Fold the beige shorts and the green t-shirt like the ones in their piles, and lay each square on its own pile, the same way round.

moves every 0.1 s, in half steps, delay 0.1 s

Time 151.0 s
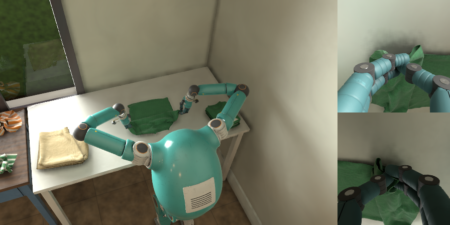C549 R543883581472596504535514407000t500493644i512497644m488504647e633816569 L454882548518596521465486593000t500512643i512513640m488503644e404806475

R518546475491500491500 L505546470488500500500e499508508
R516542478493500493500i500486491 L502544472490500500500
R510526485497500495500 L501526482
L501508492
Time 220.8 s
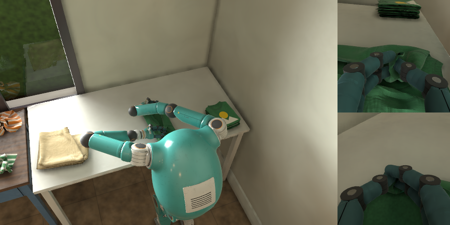C549 R497894610564536568573500432000t500495645i512496643m488506648e525843548 L512890544588528539541499409000t500507645i512495648m488494646e405838486

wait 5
R500500500 Lt500473483
Rt500521487i500492495m500479489 Lt500477486i500520489m500516492
Rt500505495i500506500m500494495 Lt500493494i500505495m500503497
Rt500488500i500520503m500510498 Lt500510499i500489498m500489500
Rt500483501m500515499 Lt500515500i500485499m500485501
Rt500481502i500522504m500516500 Lt500517502i500483501m500485502
Rt500489501i500513502m500510500 Lt500510502i500490501m500491501
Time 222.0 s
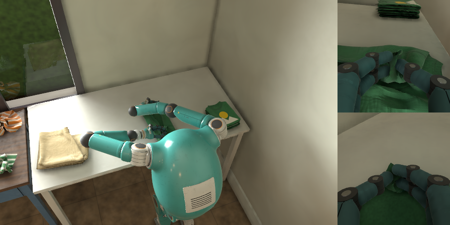C549 R497894610564536568573500432008t500487644i512510645m488513646e525843548 L512890544588528539541499409009t500514644i512488646m488486646e405838486

Rt500497500i500506501m500503500 Lt500503500i500497500m500497500
Rt500501500
Lt500499500m500501500
R498500500 L498500500
R496500497 L496498499
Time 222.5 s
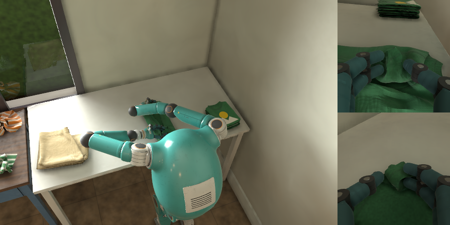C549 R497894610564536568573500432027t500477645i512521647m488521646e525843548 L512890544588528539541498409026t500522645i512479646m488479646e405838486

R494500497500498498500 L494498497
R494500497 L492498497
R494500497500498500500 L492500497
R494500497 L494500497
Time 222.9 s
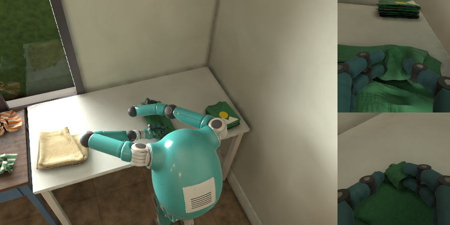C549 R496894609564535569574500432026t500478645i512521647m488521646e524843547 L511890543588528539541499409026t500522645i512479646m488479647e405837486

L496498497
R498500500
L498500500
hold
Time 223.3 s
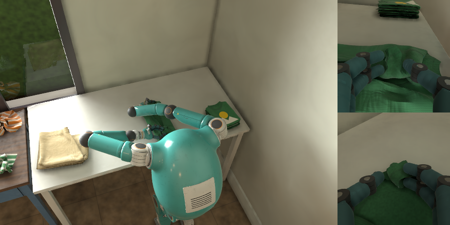C549 R496894609563535569574500433026t500478645i512521647m488521646e524844546 L510889543588528539541499409026t500522645i512479646m488479647e404836485

hold
L500500500
R500496498498498502500 L498496500500500502500
R498492498495498505500 L498494500497500506500
R496486499491498507500 L496490497497500508500
